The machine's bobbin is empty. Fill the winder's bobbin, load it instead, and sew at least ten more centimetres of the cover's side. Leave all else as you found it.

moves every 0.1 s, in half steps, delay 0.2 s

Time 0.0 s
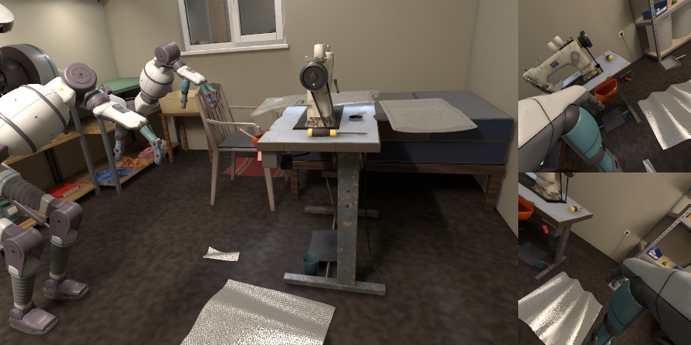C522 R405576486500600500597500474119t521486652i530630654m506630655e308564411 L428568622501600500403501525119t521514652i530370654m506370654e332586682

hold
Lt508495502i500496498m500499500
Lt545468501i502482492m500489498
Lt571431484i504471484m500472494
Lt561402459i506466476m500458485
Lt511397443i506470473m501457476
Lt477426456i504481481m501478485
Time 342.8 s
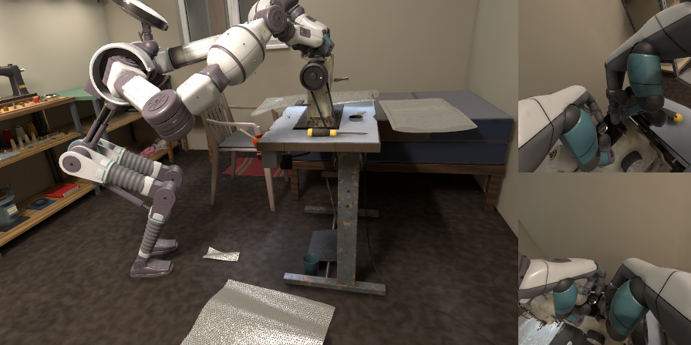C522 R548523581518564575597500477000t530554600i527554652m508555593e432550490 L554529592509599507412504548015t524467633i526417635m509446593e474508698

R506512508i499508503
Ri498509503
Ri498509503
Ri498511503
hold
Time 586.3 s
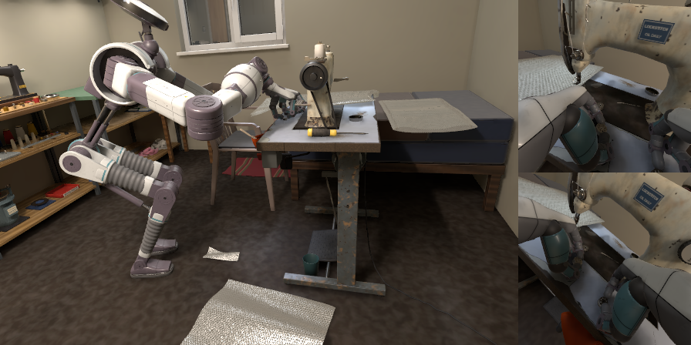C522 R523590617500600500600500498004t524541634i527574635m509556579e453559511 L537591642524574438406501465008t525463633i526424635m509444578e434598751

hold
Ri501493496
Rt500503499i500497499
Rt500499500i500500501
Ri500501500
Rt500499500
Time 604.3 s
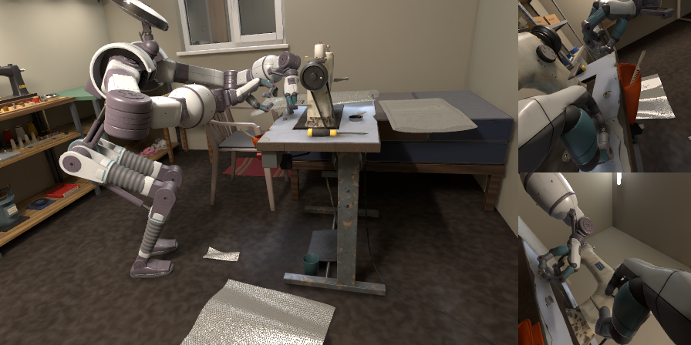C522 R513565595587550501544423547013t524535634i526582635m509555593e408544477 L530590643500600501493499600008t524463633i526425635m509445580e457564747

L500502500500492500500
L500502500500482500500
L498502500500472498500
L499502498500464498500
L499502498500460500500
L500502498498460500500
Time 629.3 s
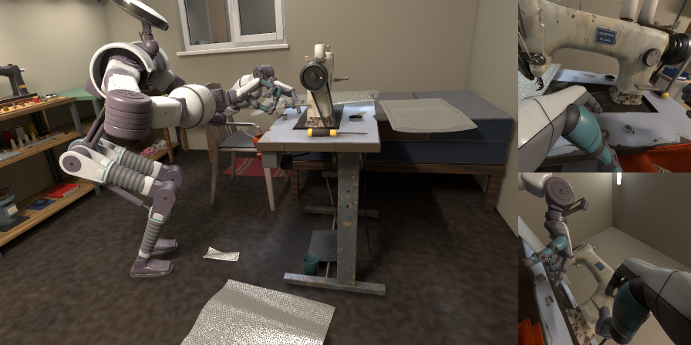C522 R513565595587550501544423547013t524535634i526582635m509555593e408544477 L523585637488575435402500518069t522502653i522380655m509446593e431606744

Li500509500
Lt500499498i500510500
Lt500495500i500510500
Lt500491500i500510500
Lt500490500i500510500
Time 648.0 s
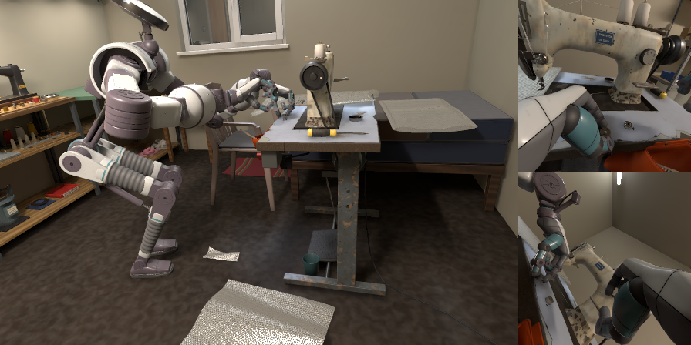C522 R513565595587550501544423547013t524535634i526582635m509555593e408544477 L521587638494574433402508518009t522464653i524423654m508446592e426610745

Lt499496499m501500496
Lt499495499i500502500m500500496
Lm500500496
Lm500499497
Lt499496499
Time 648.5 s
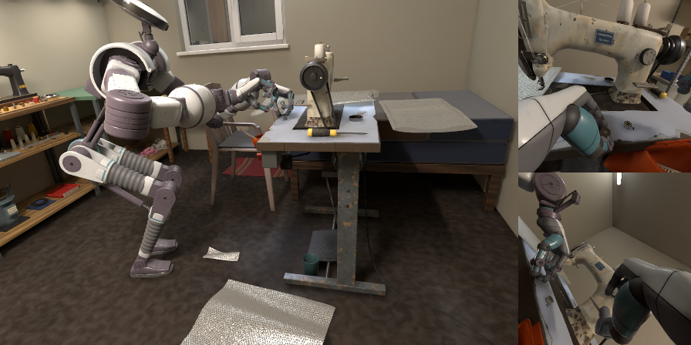C522 R513565595587550501544423547013t524535634i526582635m509555593e408544477 L521587638494574433402508518009t522464653i524423654m509446585e426610745

Lt499497500i500501500m500499501
Lm500500503
Lt500493498i501505498m500500502
Lt500489497i501510497m500500499
Lt500488497m500500496
Lt500487497
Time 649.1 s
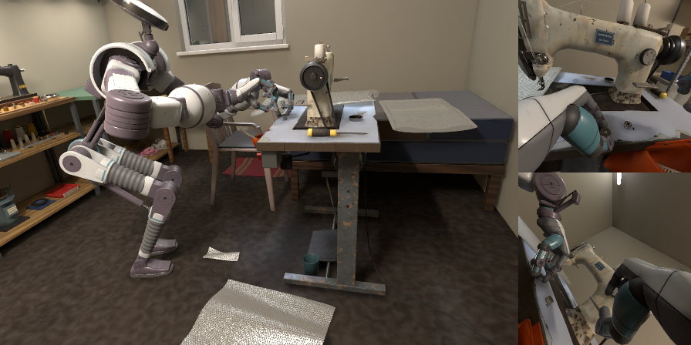C522 R513565595587550501544423547013t524535634i526582635m509555593e408544477 L521587638494574433402508518008t522464653i524424654m509445585e426610745

Lt500488497i501508498m500500497
Lm500499497
hold
hold
hold
hold
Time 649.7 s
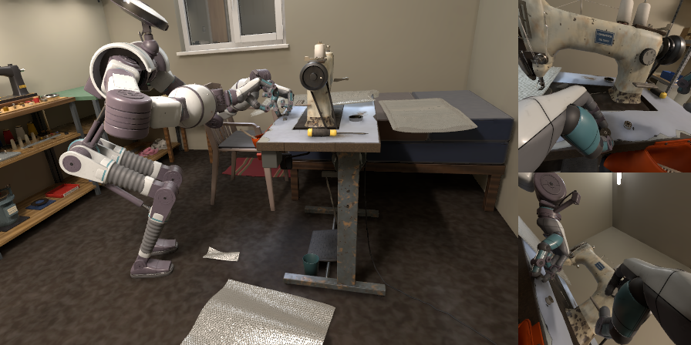C522 R513565595587550501544423547013t524535634i526582635m509555593e408544477 L521587638494574433402508518008t522463653i524425654m509444579e426610745

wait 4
L500500500
L498500500
hold
Lt501492498i501505498
L500500500t500495499i500502499
Lm500500501
Lm500500502
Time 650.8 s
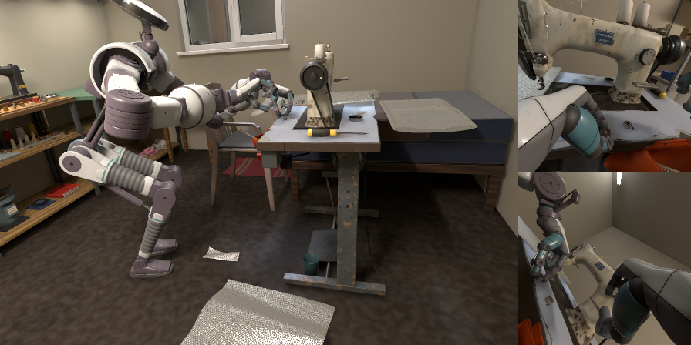C522 R513565595587550501544423547013t524535634i526582635m509555593e408544477 L521587638494574433402508518008t522463653i524423654m509444579e425610746

Lt500496499
hold
L500498500
hold
L500496500
L500496500
hold
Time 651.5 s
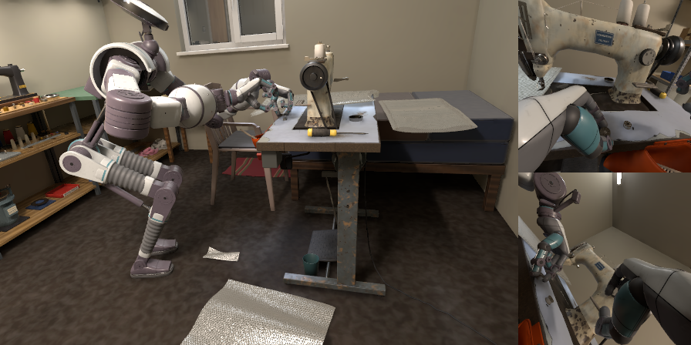C522 R513565595587550501544423547013t524535634i526582635m509555593e408544477 L521587638494574433402508518009t522463653i523423654m509444581e426610746

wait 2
L500502500
hold
L498504501
hold
L500504500
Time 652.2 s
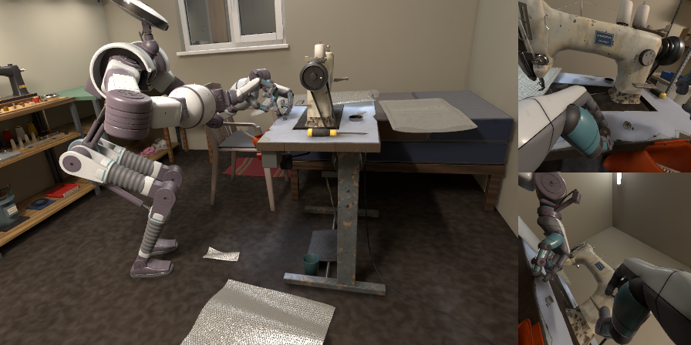C522 R513565595587550501544423547013t524535634i526582635m509555593e408544477 L521587638494574433402508518009t522463653i523423654m509444581e425610746

L500502500
hold
L500502500
hold
hold
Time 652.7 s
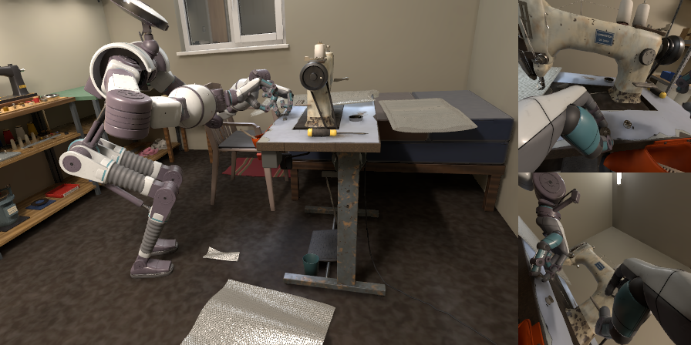C522 R513565595587550501544423547013t524535634i526582635m509555593e408544477 L521587638494574433402508518008t522462653i523422654m509444581e425610746

Lt500498500i500502500
Lt499500500i500501500
Lt500501500i500499500
hold
Lt500502500i500499500
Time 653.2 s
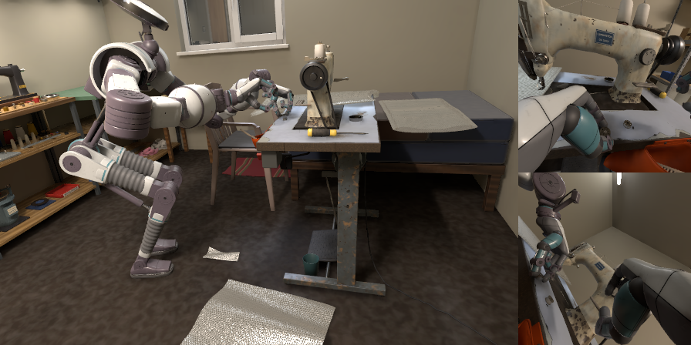C522 R513565595587550501544423547013t524535634i526582635m509555593e408544477 L521587638494574433402508518009t522463653i523421655m509444581e425610746

Lt500502500i500499500
Lt500503500i500498500
hold
Lt499502500
hold
hold
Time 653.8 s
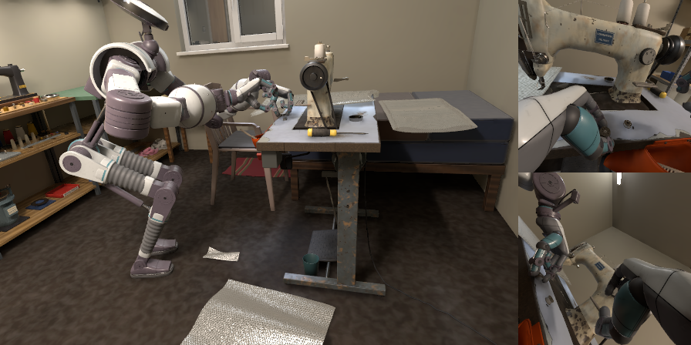C522 R513565595587550501544423547013t524535634i526582635m509555593e408544477 L521587638494574433402508518014t522466653i523419654m509444581e425610746

Li499500499
Lt500499500
hold
hold
Li500500501
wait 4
L498502500499500496500
L498502500498500491500i500500499
L498504501496500489500
L498504501496500489500t500501500
L498506500496500489500
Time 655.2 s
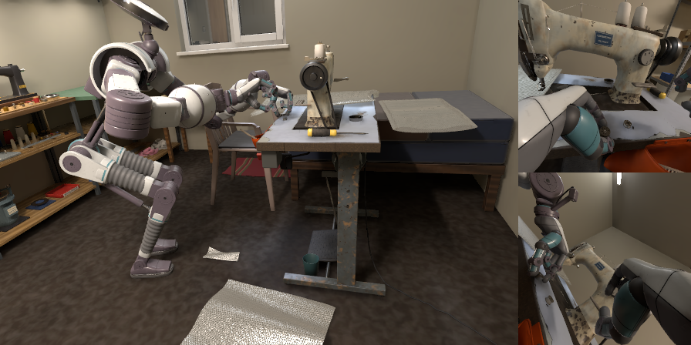C522 R513565595587550501544423547013t524535634i526582635m509555593e408544477 L521588638498573432403514518013t523465653i523419654m509444581e423612746

L500504500496500489500t499501500
L500504500t498501500
hold
Li500500501
Lt497501501
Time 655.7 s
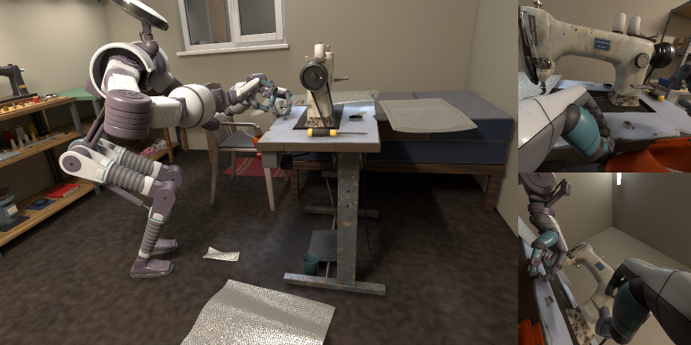C522 R513565595587550501544423547013t524535634i526582635m509555593e408544477 L520588638502572430404520518013t524465653i523419654m509444581e420614747

hold
Lt496501501
L502506499t496502500
hold
Lt496502500
hold
Lt495502500
hold
hold
L502508499
hold
Lt495501500
hold
Lt494501500
hold
hold
L502510499
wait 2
L502510500
hold
L502512499
Lt494502500
hold
Lt493502500
hold
